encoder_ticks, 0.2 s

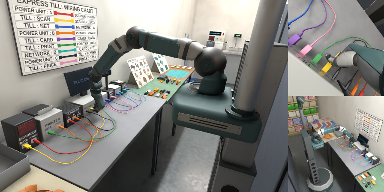R joints 8 73 63 44 170, 698 -100 841, 60 2 -80, -80 -3 -61, 0, tips 53 53 113, 19 45 121, 5 37 70. Torso joints 752. Base. Camera 21 709 1343, 36 -86 -36, -91 -40 5
2141,2874,2763,2554,3982,0,53,53,113,19,45,121,5,37,70,752,0,0,2048

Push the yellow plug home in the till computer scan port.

2141,2879,2753,2555,3981,0,54,53,114,21,45,119,5,36,70,752,0,0,2048
